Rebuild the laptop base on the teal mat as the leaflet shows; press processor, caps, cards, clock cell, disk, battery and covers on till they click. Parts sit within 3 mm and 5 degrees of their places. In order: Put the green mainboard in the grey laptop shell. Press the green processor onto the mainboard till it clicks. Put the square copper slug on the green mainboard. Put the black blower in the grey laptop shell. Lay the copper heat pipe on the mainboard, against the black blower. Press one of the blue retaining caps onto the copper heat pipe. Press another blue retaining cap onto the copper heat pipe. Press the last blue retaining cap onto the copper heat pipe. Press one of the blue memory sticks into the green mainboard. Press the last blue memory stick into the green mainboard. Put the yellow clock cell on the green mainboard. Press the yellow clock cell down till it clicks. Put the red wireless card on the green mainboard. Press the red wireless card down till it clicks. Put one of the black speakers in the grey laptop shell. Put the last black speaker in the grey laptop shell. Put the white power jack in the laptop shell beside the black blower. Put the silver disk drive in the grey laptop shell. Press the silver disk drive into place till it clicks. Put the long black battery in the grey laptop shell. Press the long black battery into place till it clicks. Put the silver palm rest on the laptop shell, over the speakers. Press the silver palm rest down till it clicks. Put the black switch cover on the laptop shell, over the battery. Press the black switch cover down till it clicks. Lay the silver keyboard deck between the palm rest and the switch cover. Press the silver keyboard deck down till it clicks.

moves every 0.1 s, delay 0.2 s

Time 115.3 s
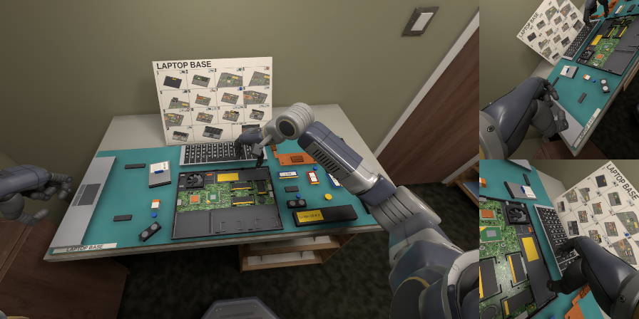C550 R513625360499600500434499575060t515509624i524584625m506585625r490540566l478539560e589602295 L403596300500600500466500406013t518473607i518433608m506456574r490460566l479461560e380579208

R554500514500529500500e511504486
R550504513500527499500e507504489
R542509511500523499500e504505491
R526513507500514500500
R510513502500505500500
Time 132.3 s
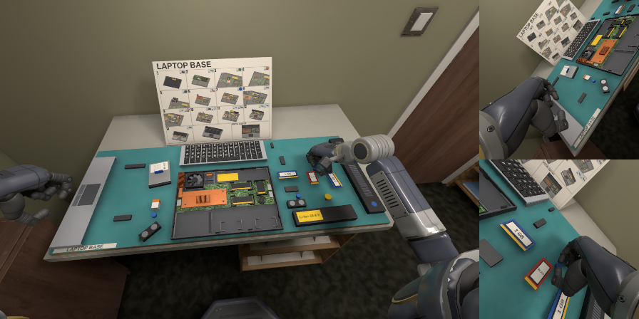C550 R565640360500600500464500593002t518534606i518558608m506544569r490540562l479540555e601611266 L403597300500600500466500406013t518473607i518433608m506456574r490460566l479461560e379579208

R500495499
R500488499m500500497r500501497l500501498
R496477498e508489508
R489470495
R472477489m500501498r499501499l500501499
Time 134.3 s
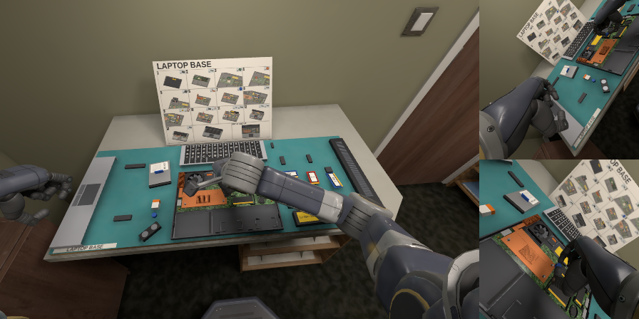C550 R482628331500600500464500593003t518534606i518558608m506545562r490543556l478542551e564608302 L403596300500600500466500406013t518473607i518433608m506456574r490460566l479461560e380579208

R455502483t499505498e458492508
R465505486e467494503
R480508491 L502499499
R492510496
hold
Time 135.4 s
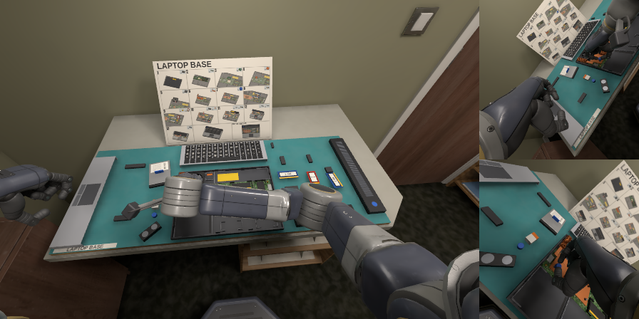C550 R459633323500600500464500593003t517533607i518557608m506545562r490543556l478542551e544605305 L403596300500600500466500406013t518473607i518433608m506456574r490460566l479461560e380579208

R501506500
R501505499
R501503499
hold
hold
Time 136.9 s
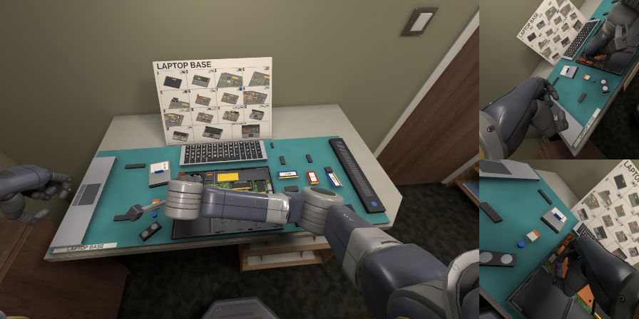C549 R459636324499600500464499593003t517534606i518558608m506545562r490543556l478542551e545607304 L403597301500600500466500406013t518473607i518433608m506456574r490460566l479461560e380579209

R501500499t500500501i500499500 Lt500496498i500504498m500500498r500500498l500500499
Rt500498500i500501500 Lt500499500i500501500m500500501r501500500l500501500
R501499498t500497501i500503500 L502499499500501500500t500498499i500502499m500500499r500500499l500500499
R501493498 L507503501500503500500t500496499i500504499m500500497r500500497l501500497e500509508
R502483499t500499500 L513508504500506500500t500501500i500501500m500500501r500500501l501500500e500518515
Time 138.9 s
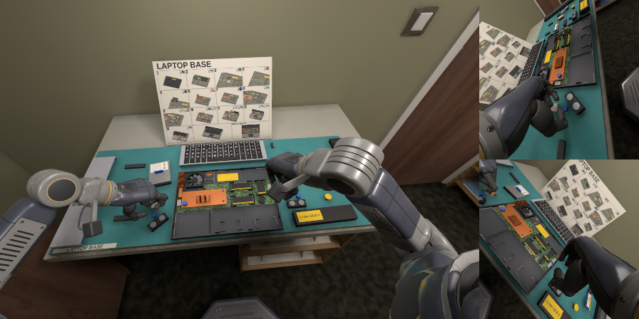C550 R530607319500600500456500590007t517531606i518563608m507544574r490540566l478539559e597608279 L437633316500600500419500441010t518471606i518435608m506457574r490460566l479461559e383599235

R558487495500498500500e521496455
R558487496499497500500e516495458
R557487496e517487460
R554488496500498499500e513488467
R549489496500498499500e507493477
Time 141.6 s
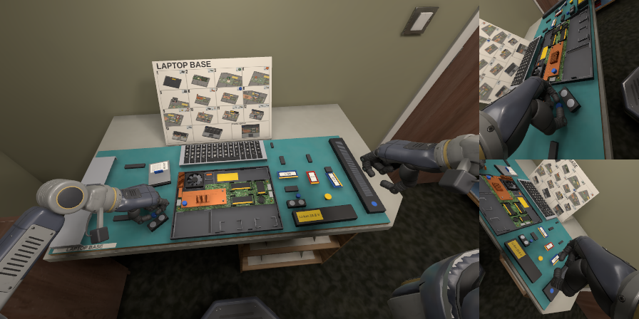C550 R578597317500600500450500586007t517531606i518563608m507544574r490540566l479539560e613601246 L436640316501600500419501441002t518466606i518441608m506457574r490460566l479461559e385602233

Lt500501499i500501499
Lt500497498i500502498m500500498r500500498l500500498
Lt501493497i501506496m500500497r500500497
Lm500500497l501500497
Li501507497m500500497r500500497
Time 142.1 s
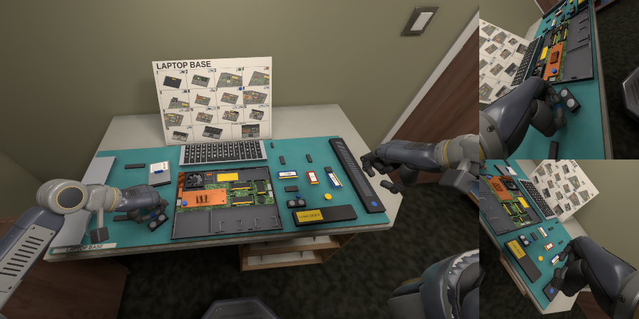C550 R578597317500600500450500586007t517531606i518563608m507544574r490540566l479539560e613601246 L436640316501600500419501441002t518466606i519443608m506457572r490460564l479461558e385602233

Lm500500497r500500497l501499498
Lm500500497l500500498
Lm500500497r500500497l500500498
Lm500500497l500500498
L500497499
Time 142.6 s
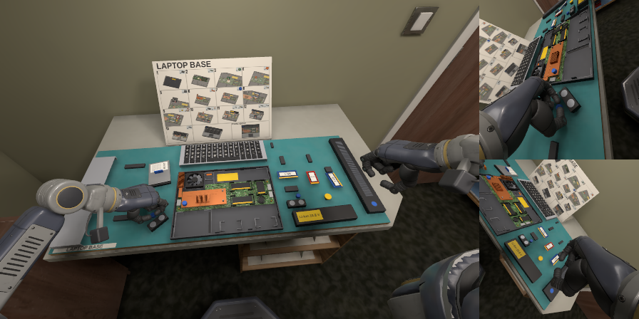C550 R578597317500600500450500586007t517531606i518563608m507544574r490540566l479539560e612601246 L436640316501600500419501441002t518467607i518443608m506457568r490460560l479461555e385602233

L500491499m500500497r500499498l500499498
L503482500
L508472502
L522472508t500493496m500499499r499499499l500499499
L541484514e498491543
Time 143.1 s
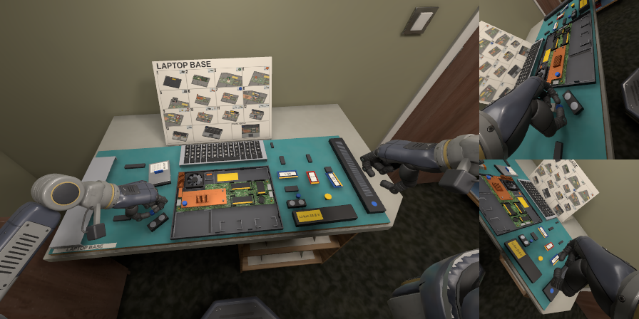C549 R578597317500600500450500586007t517531606i518563608m507544574r490540566l479539560e613601246 L438632317501600500419501441002t518467607i518443608m506457564r491459558l479460552e383600236

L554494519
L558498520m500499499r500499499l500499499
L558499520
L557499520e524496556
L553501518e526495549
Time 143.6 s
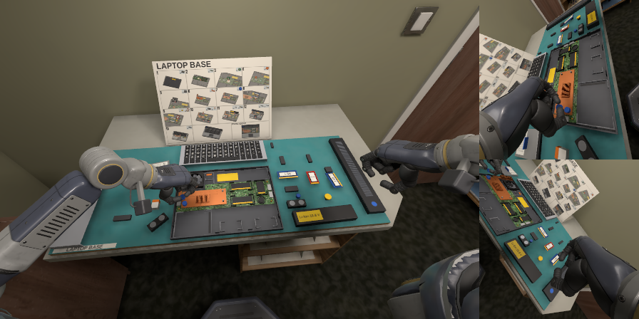C550 R578597317500600500450500586007t517531606i518563608m507544574r490540566l479539560e612601246 L465628326500600499419500441002t518467607i518443608m506455563r490458556l478458551e387598263

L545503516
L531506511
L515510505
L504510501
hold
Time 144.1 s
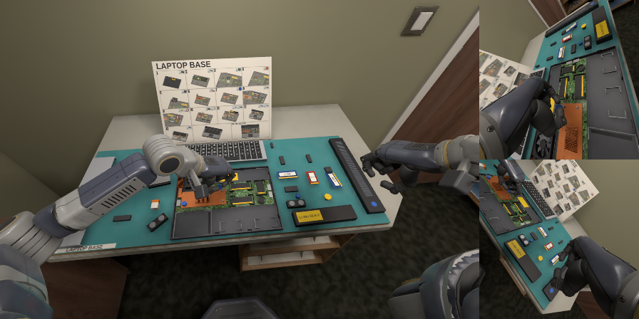C550 R578597317500600500450500586007t517531606i518563608m507544574r490540566l479539560e612601246 L486631334500600500419500441003t518467607i518443608m506455563r490458556l478458551e398597281

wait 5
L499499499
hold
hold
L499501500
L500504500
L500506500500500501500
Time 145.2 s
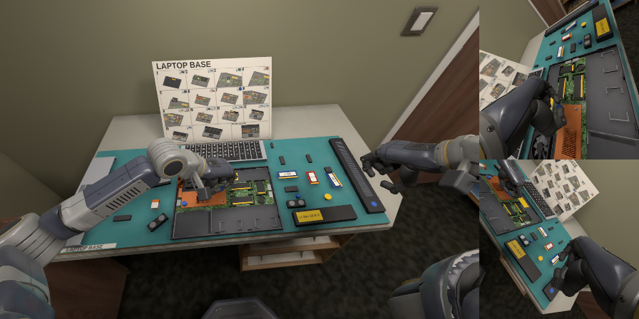C550 R578597317500600500450500586007t517531606i518563608m507544574r490540566l479539560e612601246 L486632334500600500419501441003t518467607i518443608m506455563r490458556l478458551e399598281

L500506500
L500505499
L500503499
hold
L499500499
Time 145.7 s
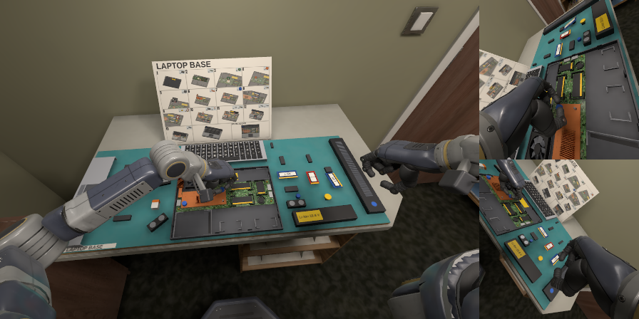C550 R578597317500600500450500586007t517531606i518563608m507544574r490540566l479539560e612601246 L486635334500600500419500441002t518466607i518443608m506455563r490458556l478458551e400599280

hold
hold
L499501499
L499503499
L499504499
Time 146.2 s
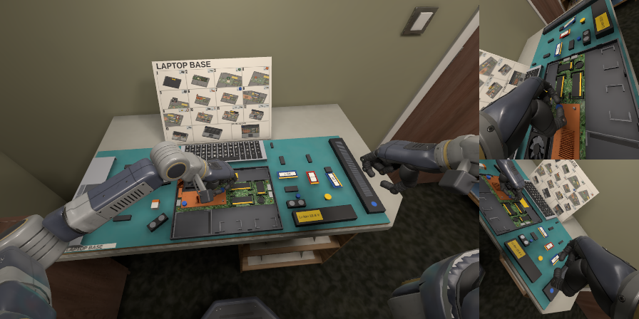C550 R578597317500600500450500586007t517531606i518563608m507544574r490540566l479539560e612601246 L486635335500600500419500441002t518466607i518443608m506455563r490458556l478458551e400599280

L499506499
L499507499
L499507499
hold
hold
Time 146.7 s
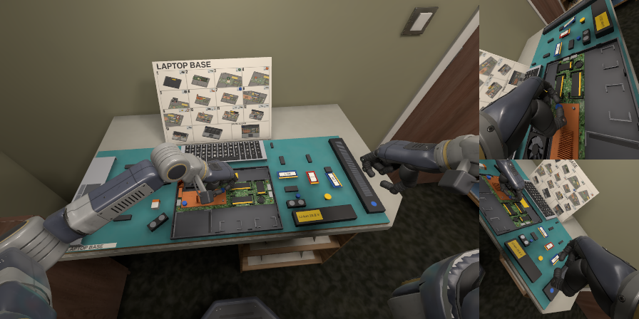C549 R578597317500600500450500586007t517531606i518563608m507544574r490540566l479539560e612601247 L486636335500600501419500441002t518466606i518442608m506455563r490458556l478458551e400600280

hold
R495504502500496500500t500498500i500502500 L499502499t500497499i501503499
R488509505500491500500 L499499499t500500501i500501500
R477518510500484500500 Lt500502500i500499500
R468526514500476499500 L499498499t500504501i499497500
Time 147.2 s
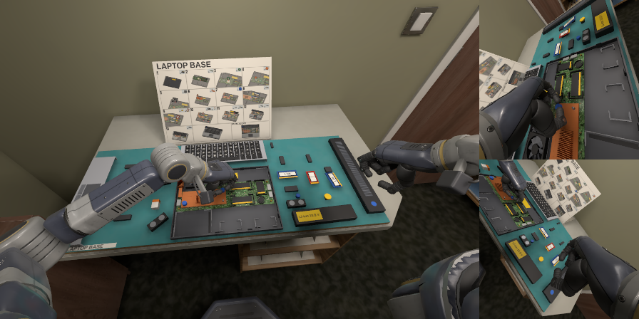C550 R575599318500600500444500583009t517530606i518564608m507544574r490540566l479539560e611602248 L486636335500600500419500441003t518466606i519442608m506455563r490458556l478458551e400600280

R462531517500471500500 L499492499t500503500
R459534518500469500500 L499484499t500501500i500496500m500501502r500501501l500501501e497490506
R458535518501468500500 L495471497500499500500i500497500m500501506r500503503e494484507
R460536517501469500500 L488461494500497500500r500502506l500501504e490482504
R468539514501476500500 L472464487500494500500m500500506l501502506e481488488
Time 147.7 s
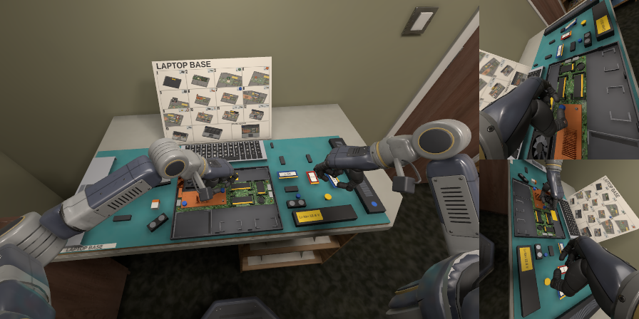C550 R555616327500600499410500543010t517529606i518565608m507544574r490540566l479539560e606607261 L485629334500600500419500441007t518469606i518438608m506456565r490459557l478459552e398596282

R478540509501484500500 L457474481500491500500m500500506e473495471
R488531503501491500500 L449480478500490500500r500500502l500500503e470498460
R496520500 L447483477499490500500m500500503r500500502l500500502e473499455
R500510499 L447483477499490500500m500500502r500500502e477499453
L448484478499489500500r500500502e482499452
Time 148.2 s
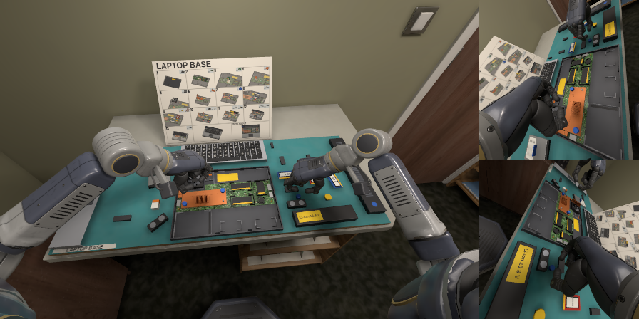C550 R545634332500600500401500516010t517529606i518565608m507544574r490540566l479539560e601611267 L464615325500600501430500429007t518469606i518437608m506456573r490460563l478460558e386593266

L448484478500489500500r500500502l501500501e486498451
L448484478500490500500
L447484478499490501500
L447483478499489501500l500501501
L448484478499489500500e501496457
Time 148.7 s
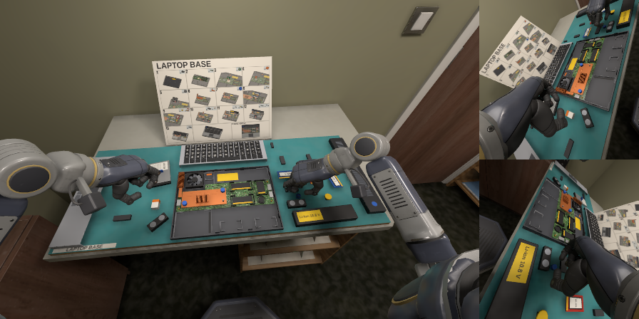C550 R545635332500600500401500516010t517529606i518565608m507544574r490540566l479539560e600611266 L435606313500600501446501416007t518469606i518437608m506456574r490460566l479460559e379592238

L448484478499490500500e502495459
L451484479500490500500e504495466
L457486481500491500500e504496474
L468490487499494500500e502496484
L481494492499496501500
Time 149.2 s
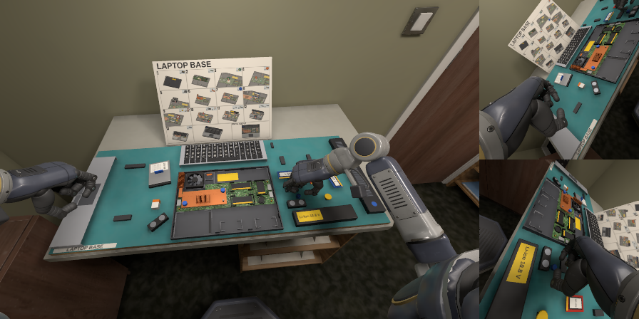C549 R545635332500600500401500516010t517529606i518565608m507544574r490540566l479539560e600611266 L409597302500600501463501407007t518469606i518437608m506456574r490460566l479461560e381591218

L492497496
hold
L500499499500500500500
hold
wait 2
L501500499
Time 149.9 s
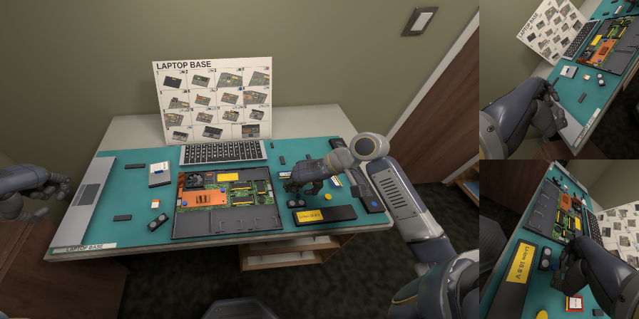C550 R545635332500600500401500516010t517529606i518565608m507544574r490540566l479539560e600611266 L403596300500600500466500406007t518469606i518437608m506456574r490460566l479461560e381590216

L502500499
hold
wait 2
R500502499
R500506499
R500509499
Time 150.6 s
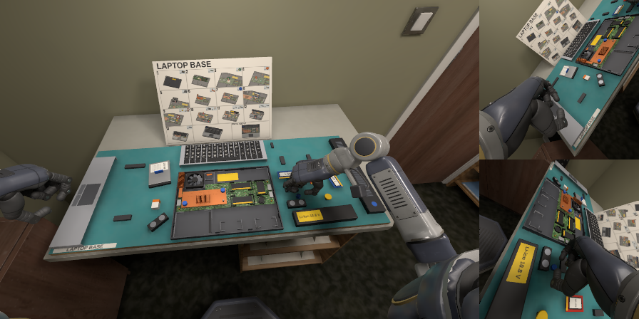C550 R545636332500600500401500516010t517529606i518565608m507544574r490540566l479539560e600612266 L403596300500600500466500406007t518469606i518437608m506456574r490460566l479461560e381590216

R500510500
R500508500500500501500
R500506499
hold
hold
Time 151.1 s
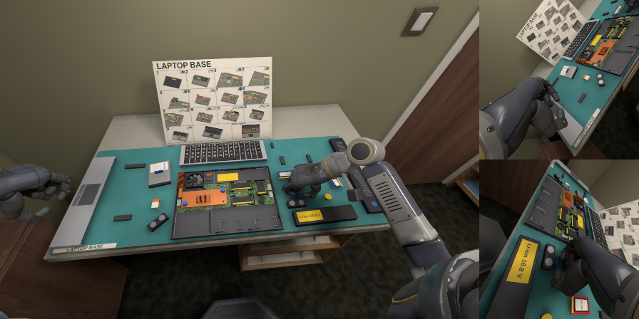C550 R545640332499600500401499516010t517529606i518565608m507544574r490540566l479539560e599614265 L403596300500600500466500406007t518469606i518437608m506456574r490460566l479461560e381590216

hold
Rt500505500i500495500
hold
Ri500495500
Rt500502500i501495500
Ri501495500
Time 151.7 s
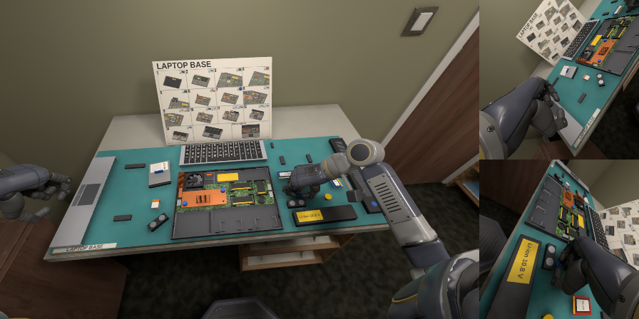C550 R545640332500600500401500516004t518533606i518560608m507544574r490540566l479539560e599614265 L403596300500600500466500406007t518469606i518437608m506456574r490460566l479461560e381590216

Rt500501500i500497500
Rt500499499i500498498l500500499
Rt500502498i500497497m500500497r500501498l500501498
Rr500500497l501500497
Rt501505498i501496498m500500497r500500497l501500497
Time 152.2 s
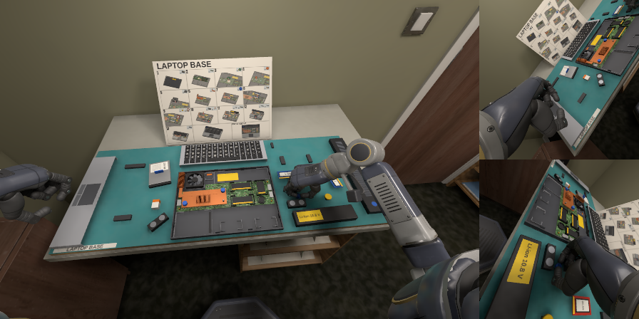C550 R545640332500600500401500516003t517533606i518557608m507544574r490540566l479539559e599614265 L403596300500600500466500406007t518469606i518437608m506456574r490460566l479461560e381590216

Rm500500497r500500497l501500497
Rt500502499i501496499m500500497r500500497
Rm500500497l500501498
R501497499m500500497r500501498
R501492499
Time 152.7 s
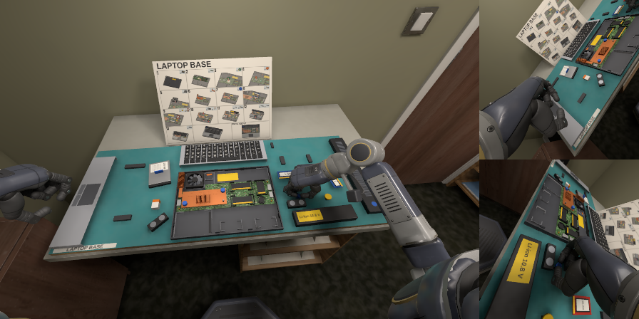C550 R545640332500600500401500516002t518534606i519558608m507544569r490540561l479539555e599614265 L403596300500600500466500406007t518469606i518437608m506456574r490460566l479461560e381590216

R498483499e506491508
R494473499e508487513
R482473497
R463483495
R450492494r499501499
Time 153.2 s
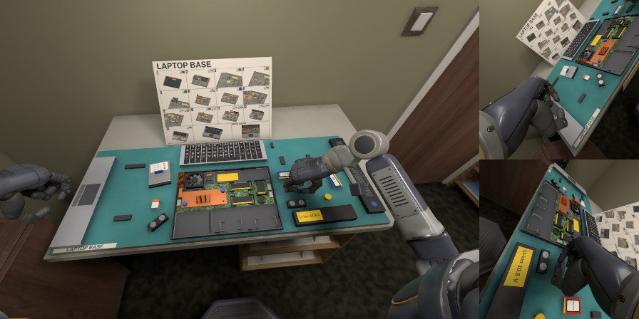C550 R541631332500600500401500516002t518534606i519558608m507544567r490541560l479540554e601610269 L403596300500600500466500406007t518469606i518437608m506456574r490460566l479461560e381590216

R446497493500500500500
R445499493e484498527
R445499493t500503499i500496498l500501499
R446499493t500504498i501495497m500500498r500501499
R447500493r500501498l500501498
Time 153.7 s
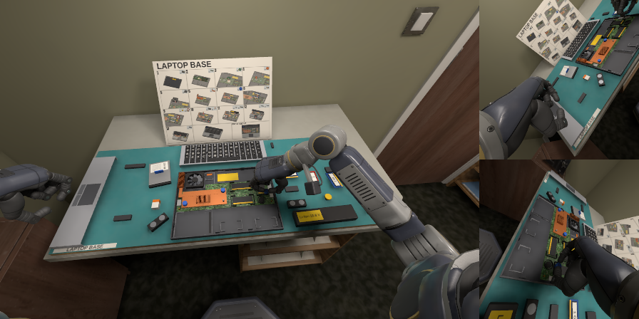C550 R512628329500600500401501516002t518534606i519557608m507544567r490542559l479540554e592609284 L404596300500600500466500406007t518469606i518437608m506456574r490460566l479461560e381590216

R451501494t500505497i501494497m500500497r500501498
R459504495t500506497m500501498r500501498l500501498e477496520
R472507497r500501498
R487509498
R497508498
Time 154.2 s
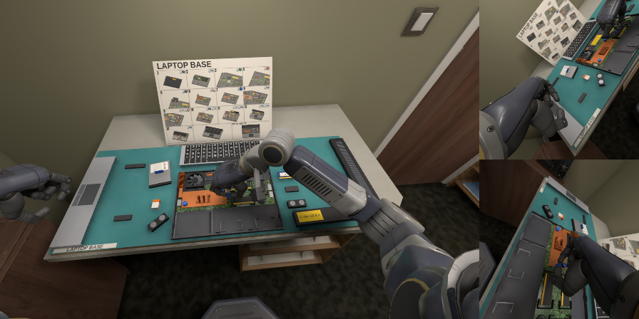C550 R488630326501600500401501516002t518534606i518557608m507545563r490543557l478542551e580608296 L404596300500600500466500406007t518469606i518437608m506456574r490460566l479461560e381590216

R501504499
hold
hold
hold
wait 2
R502499499
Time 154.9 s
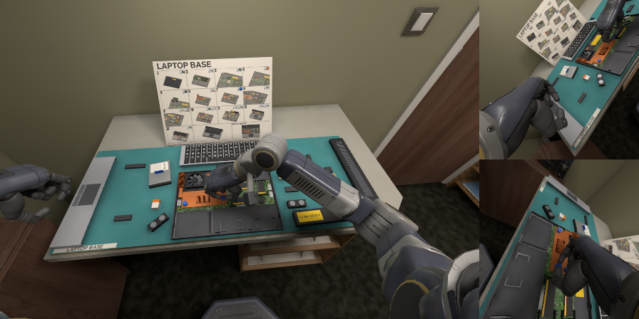C550 R487633326500600500401500516002t518534606i518557608m507545563r490543556l478542551e579609295 L404596300500600500466500406007t518469606i518437608m506456574r490460566l479461560e381590216

hold
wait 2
R500502499
R499504499
R499505499
R500506498
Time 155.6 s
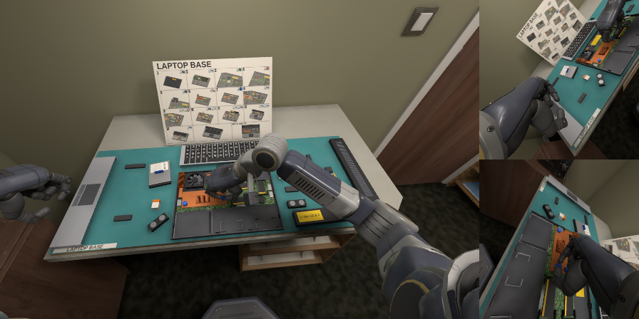C550 R487634326500600500401500516002t518534606i518557608m507545563r490543556l478542551e579609294 L404596300500600500466500406007t518469606i518437608m506456574r490460566l479461560e381590216

R501505498
R501503499
hold
hold
R501502499
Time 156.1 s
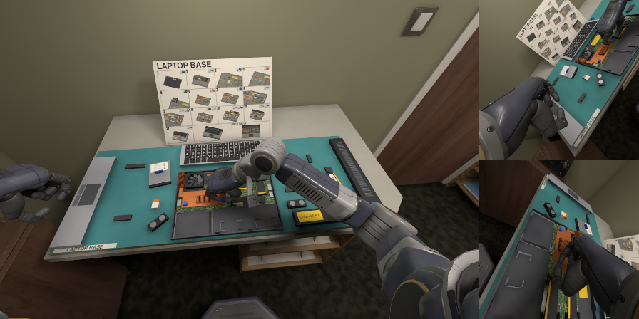C550 R487636326500600500401500516002t518534606i518557608m507545563r490543556l478542551e579610293 L404596300500600500466500406007t518469606i518437608m506456574r490460566l479461560e381590216

R501504499
R501505499
R501507499
R501507499
R501508499
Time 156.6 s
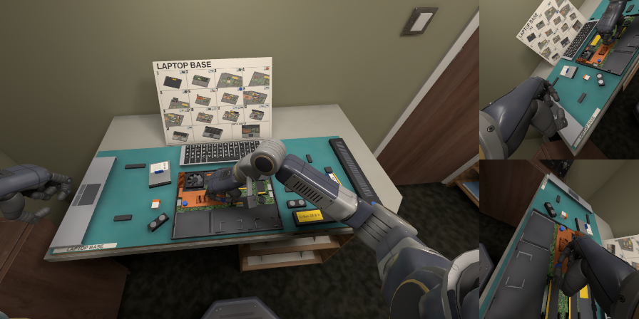C549 R487636326499600500401499516002t518534606i518558608m507545563r490543556l478542551e579611293 L403596300500600500466500406007t518469606i518437608m506456574r490460566l479461560e381590216

hold
hold
R500503500t500504499i501495498
R500500499t500501500i500498500
Rt500499500i500501500
R500499499t500497501i500502500
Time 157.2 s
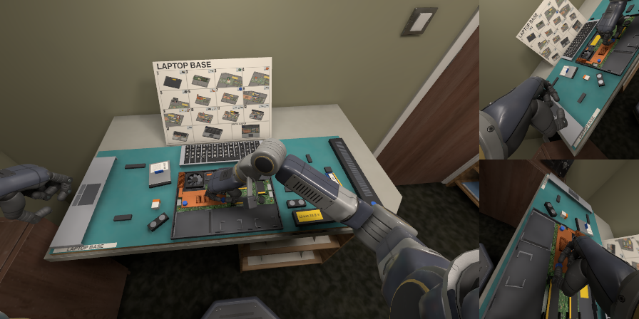C549 R487636326500600500401500516002t518534606i518558608m507545563r490543556l478542551e578611293 L403596301500600500466500406007t518469606i518437608m506456574r490460566l479461560e381590216

R501493499t500496500i500504500
R503484500500501500500t500495500i499506500m500500501r500500501
R511474504500507500500t499491500i498511500m500499505r500500503l500500503
R521469510500515500500m500498507r500498506l501498505e512489504
R534479516500523500500i499507500m500499508r500499503l501497506
